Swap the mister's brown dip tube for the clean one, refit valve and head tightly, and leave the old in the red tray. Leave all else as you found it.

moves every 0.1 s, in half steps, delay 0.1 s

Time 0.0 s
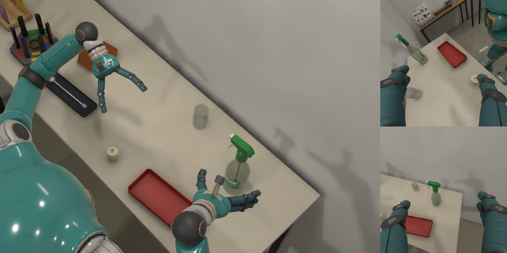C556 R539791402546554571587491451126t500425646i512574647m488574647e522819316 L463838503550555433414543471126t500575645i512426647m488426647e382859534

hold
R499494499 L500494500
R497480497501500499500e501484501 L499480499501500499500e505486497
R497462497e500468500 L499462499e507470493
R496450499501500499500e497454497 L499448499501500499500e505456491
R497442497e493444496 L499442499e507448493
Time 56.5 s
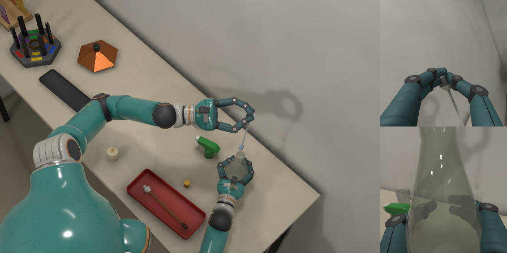C556 R561877467531500595595500469020t500479639i512516639m488517639e517862343 L555792458599484495503545411000t500511645i512498643m488491648e448845495

L501514501e502530480
L501518501e499528480
L501520501e496524480
L500518500e496522483
L500512500e498514490
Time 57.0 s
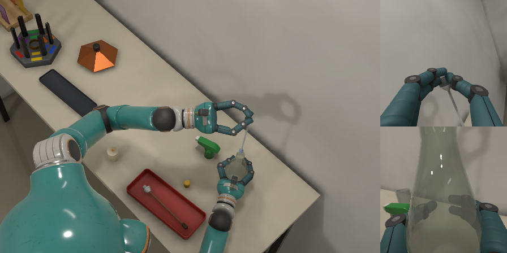C556 R561877467531500595595500469020t500479639i512516639m488517639e517862343 L555796458598483496503543410000t500511645i512498643m488491648e447853490

Le500504497
hold
hold
L501506501
L501512501
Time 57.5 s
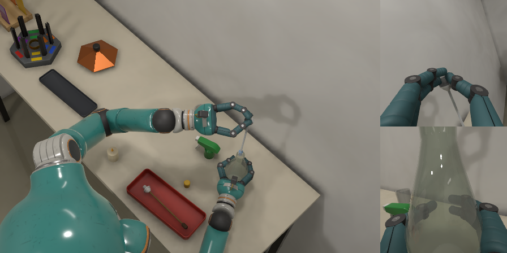C556 R561877467531500595595500469020t500479639i512516639m488517639e517862343 L555797458598483496503543410000t500511645i512498643m488491648e447855488

Le499512489
hold
hold
L501502501
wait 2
L500502500
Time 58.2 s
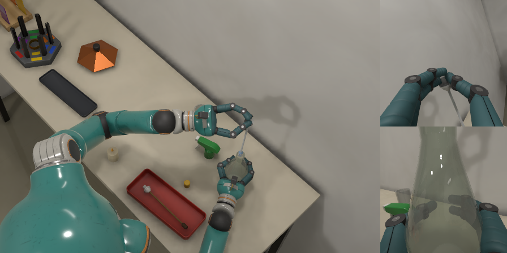C556 R561877467531500595595500469020t500479639i512516639m488517639e517862343 L555799458598483496503543410000t500511645i512498643m488491648e447857487

L501502499
hold
hold
hold
L500518503e493520483
L500536503e487538467
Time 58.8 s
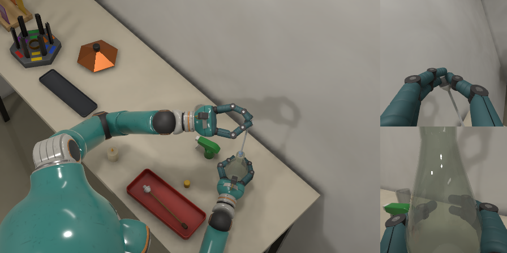C556 R561877467531500595595500469020t500479639i512516639m488517639e517862343 L555799458598483496503543410000t500511645i512498643m488491648e447857487

L500550500e481546459
L501556499e476546455
L501574501e466552448
L501590501e457556437
L500604500499498501500e454556429
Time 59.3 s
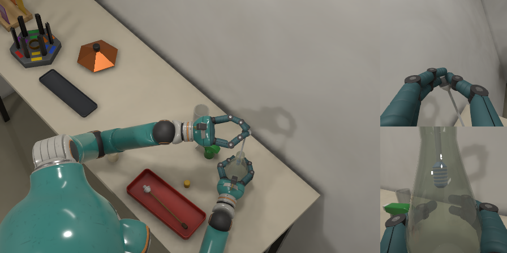C556 R561877467531500595595500469020t500479639i512516639m488517639e517862343 L556816458599483495503543410000t500511645i512498643m488491648e441869476

L500600500m500514493e458546430
L501590499e463534443
L501572501e472522459
L501554501t500494498i500498501m500512495e480514471
L501540501t500495498m500511495e488508481
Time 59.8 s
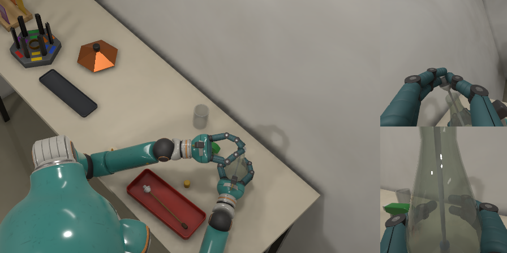C556 R561877467531500595595500469020t500479639i512516639m488517639e517862343 L555839458599484496503542409000t500512645i512498643m488491647e430880460

L500522500e492504490
L500508500
hold
hold
hold
hold
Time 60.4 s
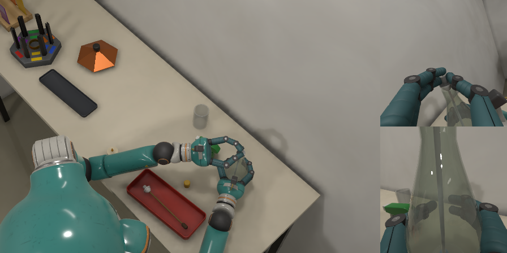C556 R561877467531500595595500469020t500479639i512516639m488517639e517862343 L555843458599484496503542409001t500512646i512497644m488491647e428881457

L501506501t500497499m500505498
L501510501t500499500m500501500
Lt500502500i500498500m500499500e498504490
Lt500503500i500497500m500497500
Lt500504499i500495500m500496499
L499500501t500508499i500490501m500491499e501504487
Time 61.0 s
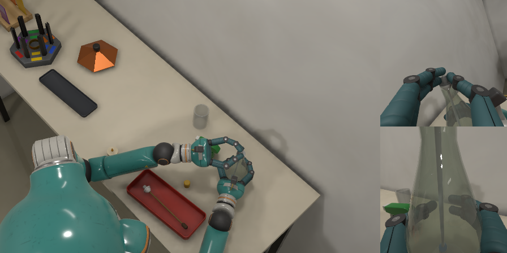C556 R561877467531500595595500469020t500479639i512516639m488517639e517862343 L555844458599484496503542409005t500515646i512495644m488489648e428881456

L482490502499500501500t500517499i500481502m500484499e492508479
L465480503497500506500t500512500i500482502
L458484511494500519500t500506500m500491500
L461490519490500529500
L475508528491500535500
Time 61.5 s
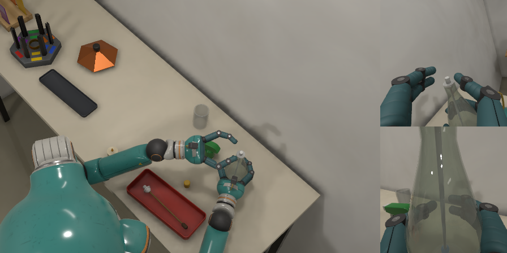C556 R561877467531500595595500469020t500479639i512516639m488517639e517862343 L549841459599490496500540408037t500529645i512476646m488474646e426883453

L486522536489500536500
L495530539488500535500i500499500
L499534537489498536500
L499534537489498536500e517474553
L498534536491498535500e516472554
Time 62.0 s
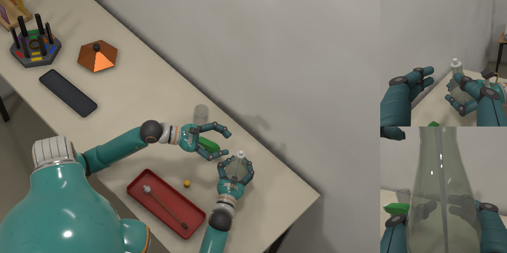C556 R561877467531500595595500469020t500479639i512516639m488517639e517862343 L545847468598522496490529405038t500528645i512473646m488473647e428879461

L493536534491496535500
L490538529489494536500
L487538521489494536500
L482540511492494536500
L476538500492494536500
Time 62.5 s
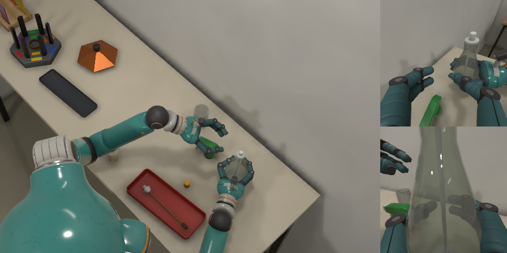C556 R561877467531500595595500469020t500479639i512516639m488517639e517862343 L542857476586552496486516402038t500528645i512473646m488473647e433873473

L473534492492492536500e519488512
L471532482492492536500
L472528475492492536500
L472524472492492536500e525480520
L471522469493490534500e524472530
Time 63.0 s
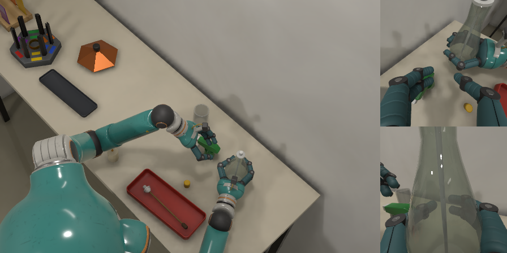C556 R561877467531500595595500469020t500479639i512516639m488517639e517862343 L534867473565576497490505401038t500528645i512473646m488473647e438869476

L471524469495490536500e526468531
L473524467495490536500e528468528
L473522467495490536500e531468522
L470524468496490537500e532470518
L471522469498490536500e535472515
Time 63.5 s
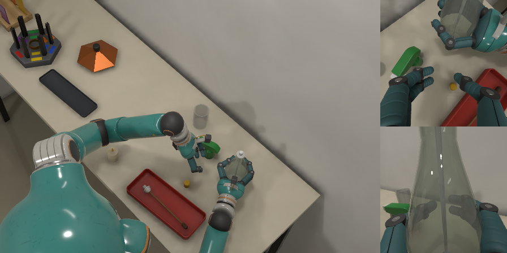C556 R561877467531500595595500469020t500479639i512516639m488517639e517862343 L526873464537593498499498400038t500528645i512473646m488473647e445861483

L473524470498488536500e533476511
L479530476499488534500e532478507
L486534482500490530500e529480504
L492534490498494523500e519486503
L497528495498496514500e510492504
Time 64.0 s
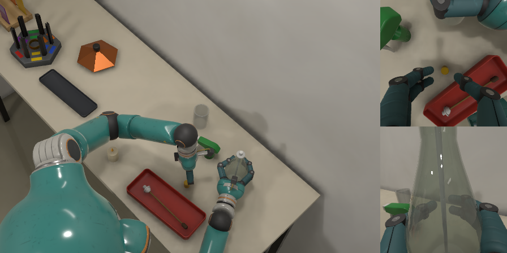C556 R561877467531500595595500469020t500479639i512516639m488517639e517862343 L518881458507600500511500401038t500528645i512473646m488473647e453855486

L500516500500498506500
hold
hold
hold
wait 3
L500510497t500496500i500504500m500505500e497498503
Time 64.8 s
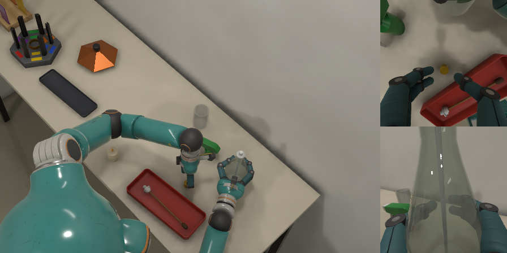C556 R561877467531500595595500469020t500479639i512516639m488517639e517862343 L518885457500600500513500401038t500528645i512473646m488473647e455854486

L500522494e495496506
L500530494t500496500i500504500m500505500e493492510
L501534496t500496500i500504500m500505500e494488513
L501530499t500496500i500504500m500505500e494486513
L500520500t500496500i500504500m500505500e495488509
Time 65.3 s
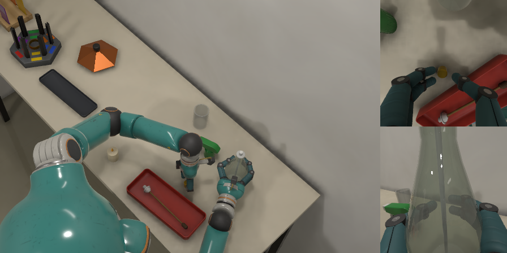C556 R561877467531500595595500469020t500479639i512516639m488517639e517862343 L518890456500600501513500401029t500524645i512478646m488479647e453852488

Lt500496500i500504500m500505500e498488509
L500504500499502501500t500496500i500504500m500505500
Lt500496500i500504500m500505500e502488510
L500500500500500500500t500496500i500504500m500505500e501482511
Lt500501500i500504500m500500499e501482511
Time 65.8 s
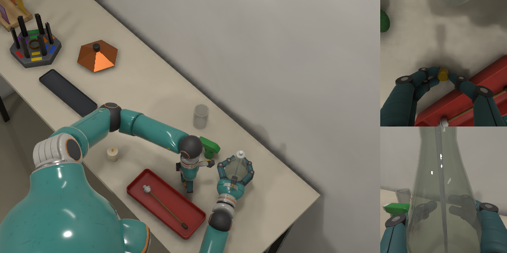C556 R561877467531500595595500469020t500479639i512516639m488517639e517862343 L518893456500600500512500401017t500518645i512483646m488485647e453849491

L500498500i500504500m500499499e502482510
L501480501500494500500t500498499i500501500m500502499e508474515
L506456503500486500500t500491498i500503499m500507499e514458520
L516436501499476501500t500487495i500506497m500510497e528436523
L526422501499468501500t500490497i500506498m500508498e537418522
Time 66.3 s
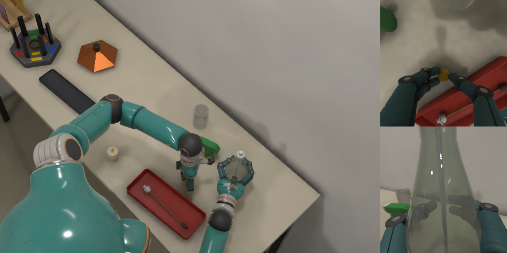C556 R561877467531500595595500469020t500479639i512516639m488517639e517862343 L518888456500600500517500402015t500518645i512486647m488486646e455842494

L534418504500464500500t500490496i500507497m500509496e542418516
L540422504500464500500m500510496e541426508
L541422502499464501500t500490496i500508497e542436498
L543418503499464501500e541434494
L543422503500466500500t500489496e538430494
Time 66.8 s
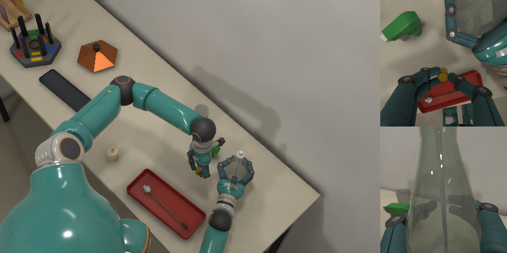C556 R561877467531500595595500469020t500479639i512516638m488517639e517862343 L527867457500600500548500412013t500516645i512486646m488487646e466821497

L543422503500466500500e536430490
L543422503500466500500i500508497m500510496e535432485
L543422503500464500500t500488496e533430481
L547424502500464500500i500509497m500511496e534428477
L553428504500464500500t500488495e538440470
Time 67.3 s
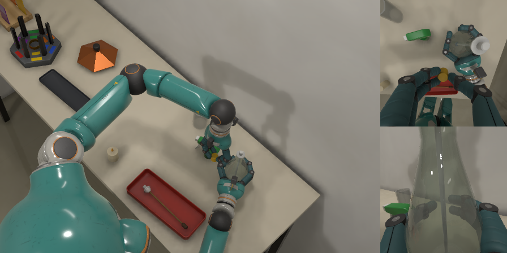C556 R561877467531500595595500469020t500479639i512516638m488517639e517862343 L538845457500600500574500433012t500516645i512486646m488487646e475803494

L564448504500466500500e546462461
L571470505501468499500t500487495e549470455
L561488504503474500500t500487494i500510496m500512495e540474461
L545498503501482499500m500513495e530482470
L524504503500490500500
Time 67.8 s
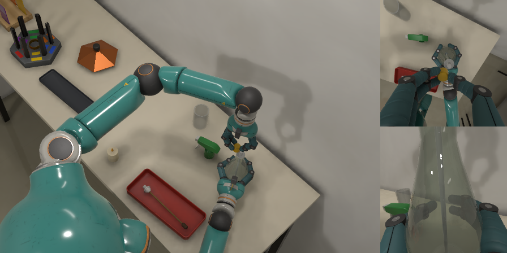C556 R561877467531500595595500469020t500479639i512516638m488517639e517862343 L554833458500600500591500458012t500516645i512486646m488487646e487791484

hold
hold
L500502500
hold
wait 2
L500508500
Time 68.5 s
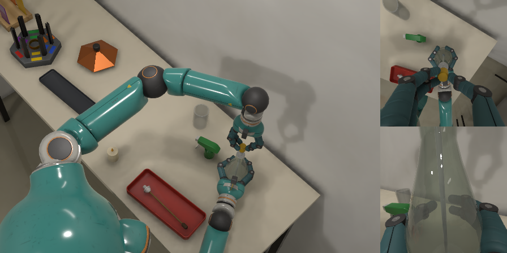C556 R561877467531500595595500469020t500479639i512516638m488517639e517862343 L557833458500600500592500462012t500516645i512486646m488487646e489790482

L500514500
L501516501
L501516501
L500514500
L500510500
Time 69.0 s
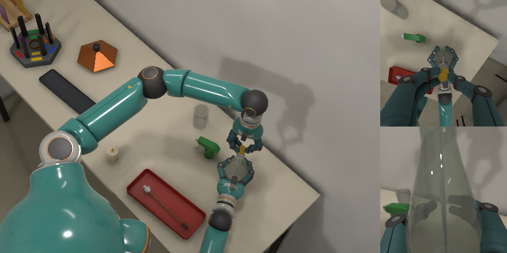C556 R561877467531500595595500469020t500479639i512516638m488517639e517862343 L557837458500600500592500462012t500516645i512486646m488487646e488792482

L501510501
L501510501
hold
L500502500
hold
hold
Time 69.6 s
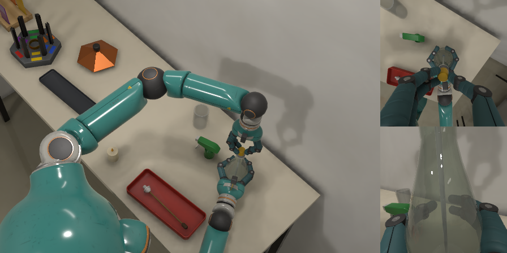C556 R561877467531500595595500469020t500479639i512516638m488517639e517862343 L557839458500600500592500462012t500516645i512486646m488487646e488793482

L501508501t500490496i500508497m500510496
L501516501t500497499i500503499m500503499
L500514500t500501500i500499500m500499500
L500506500500502500500t500502500i500498500m500498500
Lt500503500i500496500m500496500
L500500500500500500500t500504500i500495500m500496500
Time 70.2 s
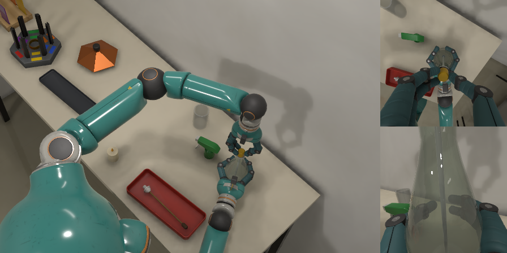C556 R561877467531500595595500469020t500479639i512516638m488517639e517862343 L557841458500600500592500461016t500518645i512485646m488486647e488794483

L500478500500496500500t500512500i500487500m500486500
L500454503500492500500i500488500m500486500
L495452512500482500500i500490500
L488466522500470500500
L479490532500464500500
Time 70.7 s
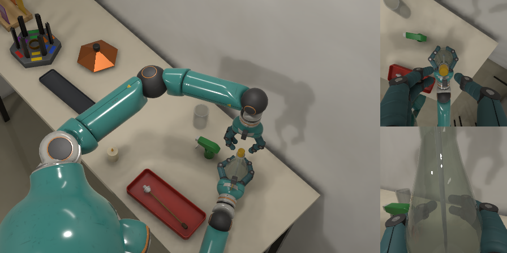C556 R561877467531500595595500469020t500479639i512516638m488517638e517862343 L557834459500600500594500467041t500530645i512472646m488472647e488791483

L475512537500462500500
L475526540500462500500
L477528538500462500500
L475532537500462500500
L476534535500462500500
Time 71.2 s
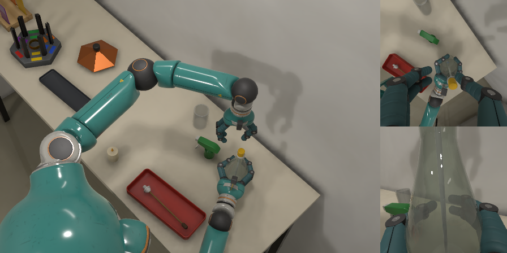C556 R561877467531500595595500469020t500479639i512516638m488517638e517862343 L550836468500600500600500502044t500531645i512470646m488470647e480792490

L479536532499462501500
L480540531499462501500
L482542526500464500500
L483544528500464500500
L484544526500462500500
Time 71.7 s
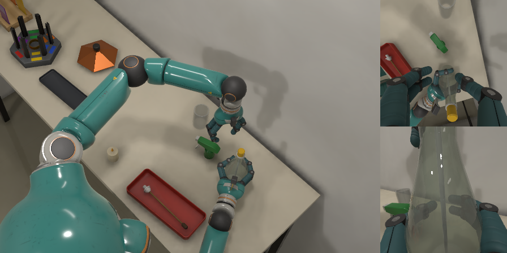C556 R561877467531500595595500469020t500479639i512516638m488517638e517862343 L545846477500600500593500536044t500531645i512470646m488470647e473796495

L484546526500462500500
L483544525500464500500
L483544525500462500500
L483544525500462500500
L486546522500464500500
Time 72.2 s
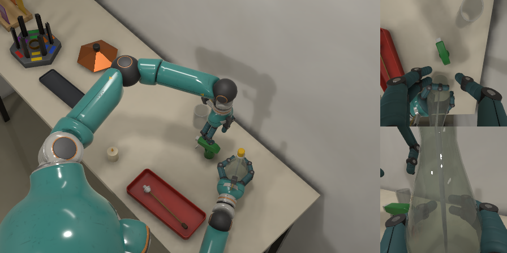C556 R561877467531500595595500469020t500479639i512516638m488517638e517862343 L540858484500600500575500567044t500531645i512470646m488470647e467801499

L488546519500464500500
L491544513500468500500
L496538507500476500500
L499530501500484500500
L500518500
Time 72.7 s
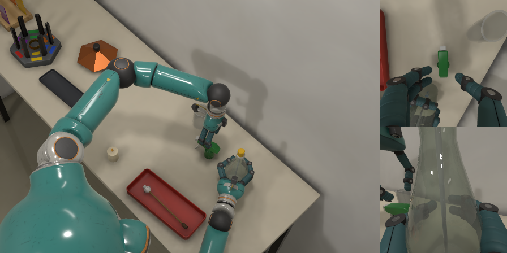C556 R561877467531500595595500469020t500479639i512516638m488517638e517862343 L537869488500600500551500586044t500531645i512470646m488470647e464805501

hold
hold
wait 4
L501512501500498500500t500495500i500505500m500505500
L501524501500496500500
L500536500500496500500m500505500
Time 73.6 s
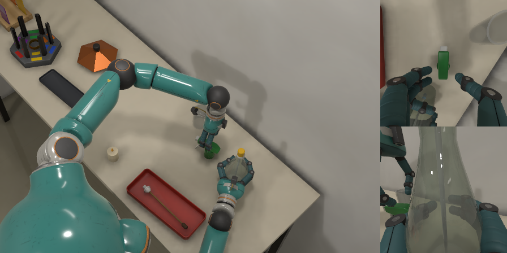C556 R561877467531500595595500469020t500479639i512516638m488517638e517862343 L537872488500600500548500588042t500530645i512471646m488470647e464807500

L500538500t500496500i500505500m500505500
L500532500500498500500t500496500i500505500m500505500
L501522501t500496500m500505500
Lt500496500i500505500m500505500
L499504501t500496500i500505500m500505500
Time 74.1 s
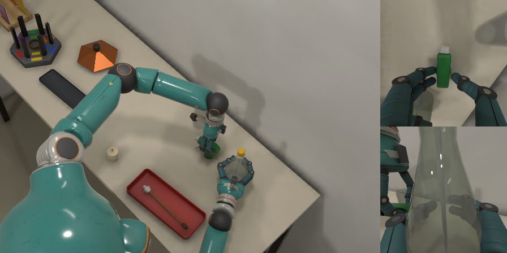C556 R561877467531500595595500469020t500479639i512516638m488517638e517862343 L537880488500600500546500589028t500523645i512478646m488478647e465811500

Lt500496500m500505500
Lt500498500i500505500m500505500
Lt500494498i500504498m500504498
L501498501500502500500t500482492i500514494m500513494
L503476500500508500500t500470485i500522490m500522490
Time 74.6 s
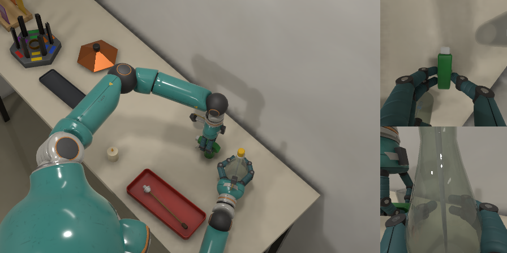C556 R561877467531500595595500469020t500479639i512516638m488517638e517862343 L537881488500600500546500589021t500520646i512482647m488483647e465811500

L504448498500514500500t500468482i500524489m500524489
L505420494500524500500t500469483
L509404490500532500500m500524489
L511394485500536500500
L512394484500536500500
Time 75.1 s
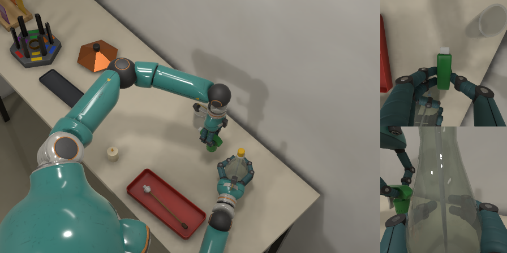C556 R561877467531500595595500469020t500479639i512516638m488517638e517862343 L538865487500600500561500579017t500518644i512483646m488483646e465804500

L515394484500536500500
L515398484500534503500
L519400476500534503500
L524404468500536500500
L534414453500536500500
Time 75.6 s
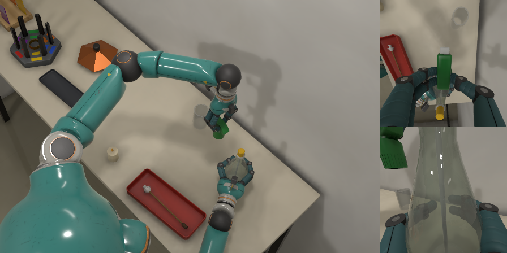C556 R561877467531500595595500469020t500479639i512516638m488517638e517862343 L541837482500600500583500555017t500518644i512483646m488483646e470792497

L543432440500534500500e553452453
L551456428500534500500e555454447
L552474424500532500500
L545494435500526500500
L533500454501520499500
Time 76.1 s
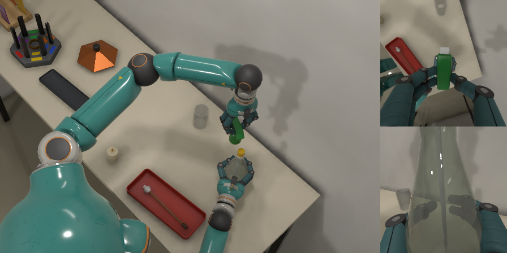C556 R561877467531500595595500469020t500479639i512516638m488517638e517862343 L553821465500600499597500526017t500518644i512483646m488483646e484782484

L517502478
L505502494500502500500
hold
hold
L499510501
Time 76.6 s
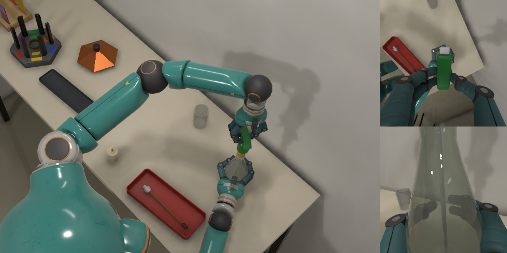C556 R561877467531500595595500469020t500479639i512516638m488517638e517862343 L557821459500600500599500517017t500518644i512483646m488483646e489782479

L499518501
L500526503500496500500
L501530501500490500500
L501530501500482500500
L501526501500472500500
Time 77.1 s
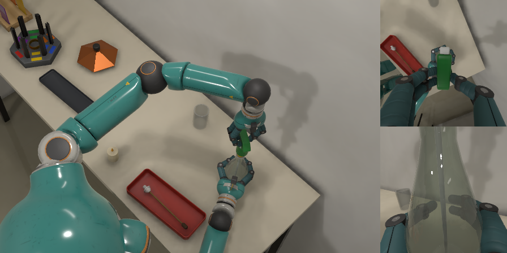C556 R561877467531500595595500469020t500479639i512516638m488517638e517862343 L557826459500600500598500520017t500518644i512483646m488483646e488784481

L499516501500462500500
L497510500500456500500
L499508499500454500500
L501510496500452500500
L504512498500452500500
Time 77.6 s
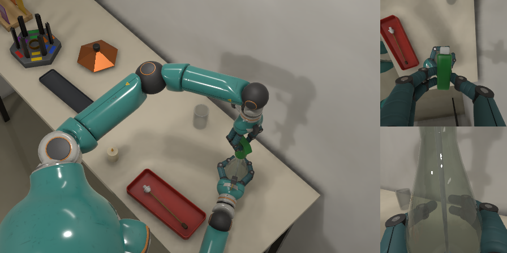C556 R561877467531500595595500469020t500479639i512516638m488517638e517862343 L557829459500600500585500553017t500518644i512483646m488483646e488786482

L507514501500454500500
L506508503500464500500
L501508501500474500500
L500508503
L500506503499500499500
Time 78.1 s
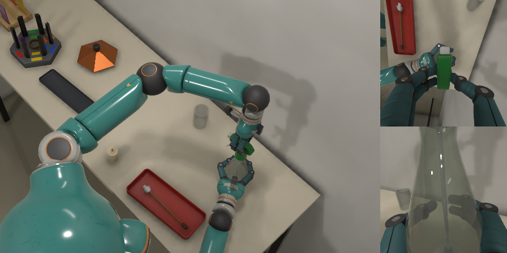C556 R561877467531500595595500469020t500479639i512516638m488517638e517862343 L557832458500600500560500580017t500518644i512483646m488483646e488787481

L501504501499522499500
L501504501500548500500
L501504501501578499500
L501504501501602499500
L501504501500614500500
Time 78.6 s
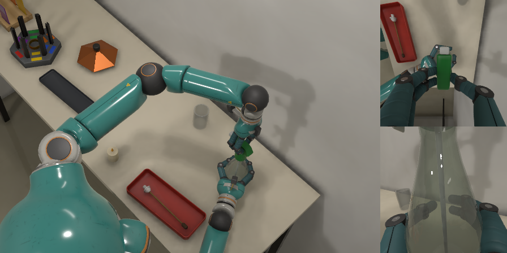C556 R561877467531500595595500469020t500479639i512516638m488517638e517862343 L557832459500600499582500557017t500518644i512483646m488483646e488787482

L501504501501616501500
L501504501501610499500
L501504501500594500500
L501504501500558500500
hold
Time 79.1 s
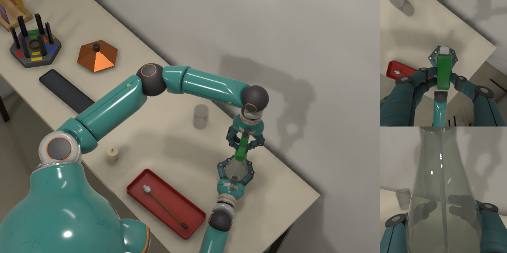C556 R561877467531500595595500469020t500479639i512516638m488517638e517862343 L557832459500600500594500465017t500518644i512483646m488483646e488789482

hold
hold
Lt500484493i500513495m500513495
L501504501500504500500t500499500i500501500m500501500
Lt500501500i500499500m500499500
Lt500502500i500498500m500497500
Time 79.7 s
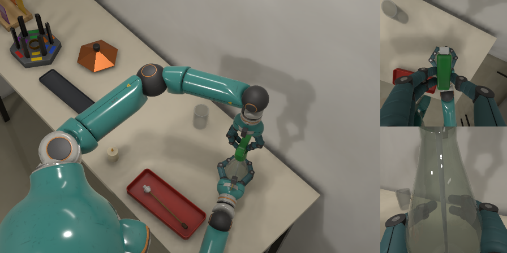C556 R561877467531500595595500469020t500479639i512516638m488517638e517862343 L557832459500600500590500456020t500519645i512482646m488482646e488789482

L501504501500500500500t500503500i500497500m500497500
L501502501m500497500
L500488500t500502500i500498500
L501472501i500498500m500497500
L503462508t500502500i500498500
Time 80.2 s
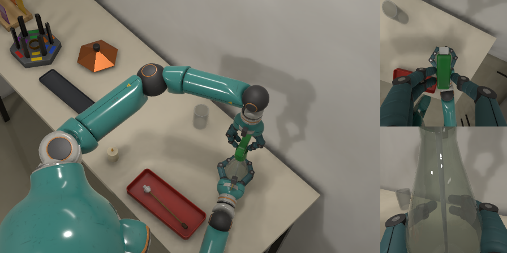C556 R561877467531500595595500469020t500479639i512516638m488517638e517862343 L557831459500600500590500456027t500522645i512478646m488479646e488788482

L505462512
L505476510
Lt500501500
Li500499500m500499500
hold
L500502503t500497501i500503501m500503501
L488500519i500504500m500504500
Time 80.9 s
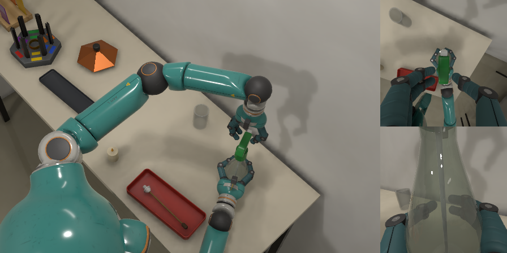C556 R561877467531500595595500469020t500479639i512516638m488517638e517862343 L558824461500600500590500456031t500524645i512476646m488476646e489785480

L475500537t500496500i500505500m500505500
L463506545t500495500i500505500m500505500
L458514541500498500500t500495500i500505500m500505500
L476524530500486500500t500495500i500505500m500505500
L500528518499474501500t500495500i500505500m500505500
